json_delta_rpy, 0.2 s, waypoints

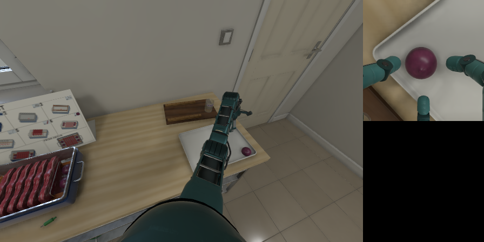R 633 -270 43, 0 1 -100, -70 71 0, 68, tips 0 -42 152, 36 21 152, -37 21 152. Base. Head 0 47. Camera 110 0 639, 68 0 -73, 0 -100 0

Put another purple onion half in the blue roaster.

{"arm": {"position": {"x": 1.0, "y": 4.0, "z": 1.9}, "rotation": {"roll": 0.5, "pitch": 0.0, "yaw": 0.0}, "thumb": {"thumb_x": 0.0, "thumb_y": 0.3, "thumb_z": -0.1}, "index": {"index_x": -0.2, "index_y": 0.6, "index_z": -0.1}, "middle": {"middle_x": -0.1, "middle_y": 0.1, "middle_z": -0.1}}}
